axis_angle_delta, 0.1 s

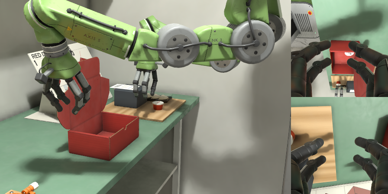R 481 -207 114, 4 10 -99, 0 99 10, 53, tips 18 -35 146, 18 35 147, -18 34 147, -18 -35 146. L 472 309 209, 0 -31 -95, 100 0 0, 30, tips 18 23 146, 18 -23 147, -18 -23 147, -18 23 147. Base. Camera -68 1089 489, 37 -89 -27, -92 -39 1

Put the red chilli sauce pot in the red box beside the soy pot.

right position: 0.0 -6.3 -0.4; rotation: -0.97 0.25 -0.01 3.1; gripper: 5.4; thumb: 0.0 0.0 0.0; middle: 0.0 0.0 0.0; ring: 0.0 0.0 0.0
left position: 0.0 0.0 0.0; gripper: 3.0; thumb: 0.0 0.0 0.0; index: 0.0 0.0 0.0; middle: 0.0 0.0 0.0; ring: 0.0 0.0 0.0
base: 0.0 0.0 0.0
